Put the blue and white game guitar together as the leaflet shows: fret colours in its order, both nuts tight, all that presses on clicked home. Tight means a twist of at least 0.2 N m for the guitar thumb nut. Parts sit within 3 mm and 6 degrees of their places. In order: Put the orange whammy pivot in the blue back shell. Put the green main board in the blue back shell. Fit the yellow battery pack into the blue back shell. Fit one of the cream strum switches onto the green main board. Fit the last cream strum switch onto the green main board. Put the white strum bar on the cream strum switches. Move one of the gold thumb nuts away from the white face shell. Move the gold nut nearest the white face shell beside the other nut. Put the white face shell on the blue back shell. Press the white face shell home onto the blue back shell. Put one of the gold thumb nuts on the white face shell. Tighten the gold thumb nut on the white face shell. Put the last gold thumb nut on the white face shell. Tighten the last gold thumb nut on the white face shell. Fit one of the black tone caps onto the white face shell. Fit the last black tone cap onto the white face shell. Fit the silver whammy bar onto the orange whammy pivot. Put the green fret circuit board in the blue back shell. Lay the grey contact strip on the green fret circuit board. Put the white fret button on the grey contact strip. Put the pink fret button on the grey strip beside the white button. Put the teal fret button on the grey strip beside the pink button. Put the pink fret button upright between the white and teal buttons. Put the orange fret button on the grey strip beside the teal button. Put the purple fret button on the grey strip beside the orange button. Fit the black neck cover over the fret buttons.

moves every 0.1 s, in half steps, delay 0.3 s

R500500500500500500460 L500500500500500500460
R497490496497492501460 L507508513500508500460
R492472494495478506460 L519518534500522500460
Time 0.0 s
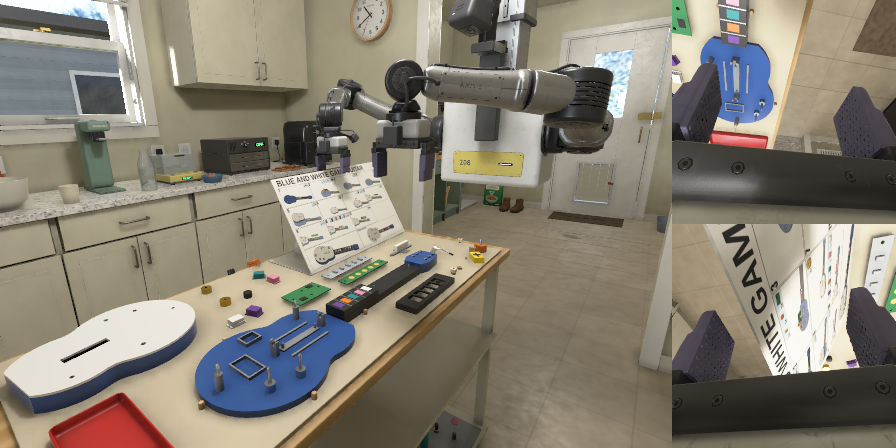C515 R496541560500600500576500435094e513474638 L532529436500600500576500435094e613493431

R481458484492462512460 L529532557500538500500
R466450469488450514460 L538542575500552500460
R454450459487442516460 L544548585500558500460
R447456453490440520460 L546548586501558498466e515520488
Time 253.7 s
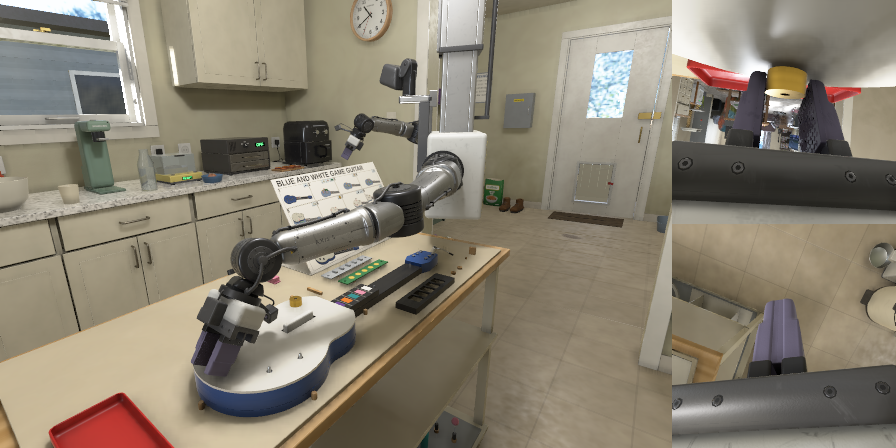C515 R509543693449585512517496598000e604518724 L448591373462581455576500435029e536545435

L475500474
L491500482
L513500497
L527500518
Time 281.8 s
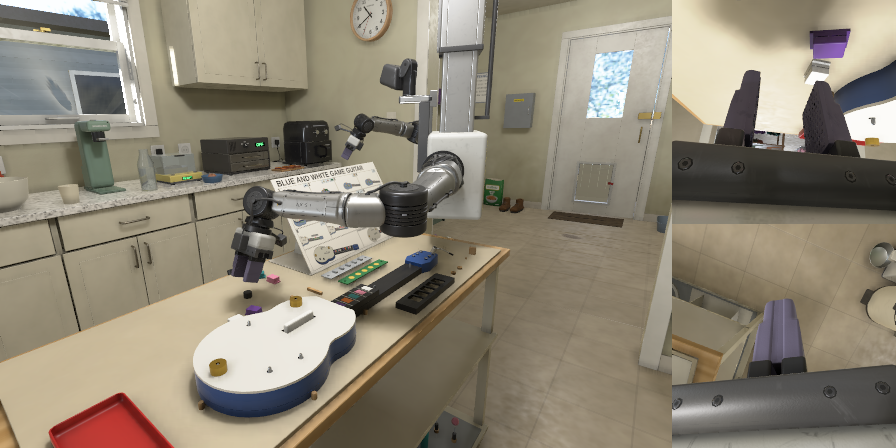C515 R509543693449585512517496598000e604517724 L442589456475593473575501433037e530546439

L500504513
hold
hold
L497510496
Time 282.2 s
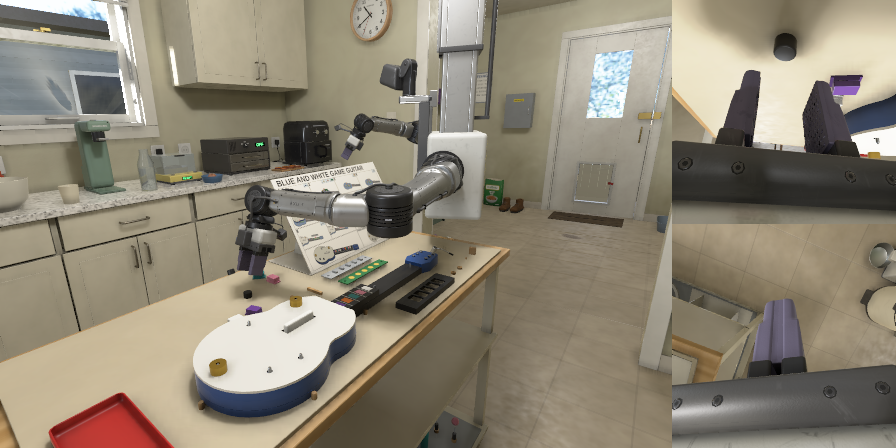C515 R509543693449585512517496598000e604517724 L442590465477594474575501434037e526547441

L496524491501500498500
L490538488
L488546487
L490544488
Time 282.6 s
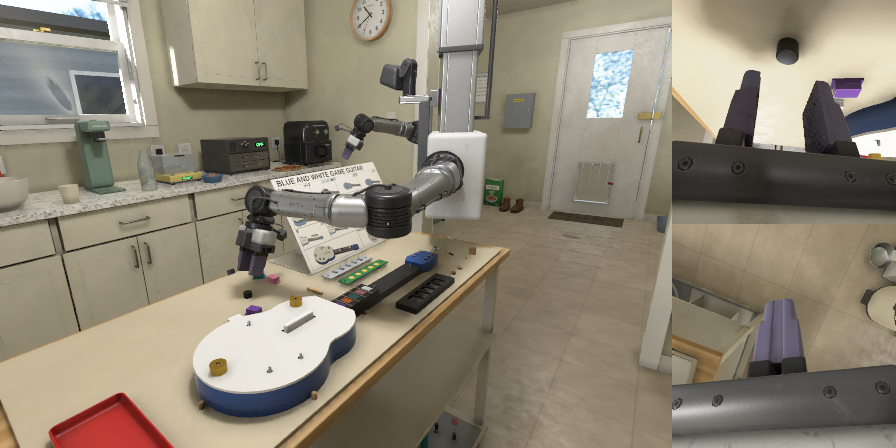C515 R509543693449585512517496598000e604517724 L441592464477594475575501434037e526548441

L493532492
L495520493
L496512496
hold
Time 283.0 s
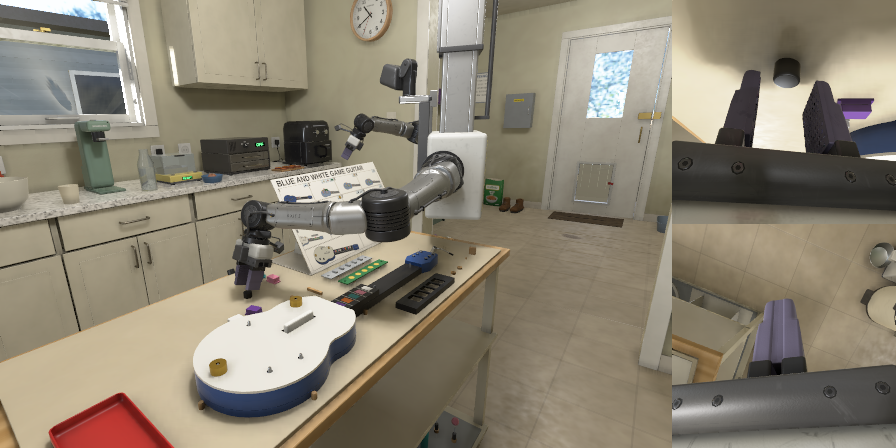C515 R509543693449585512517496598000e604517724 L439602462478594475575500434037e525550442

hold
hold
hold
L500500500500500500463
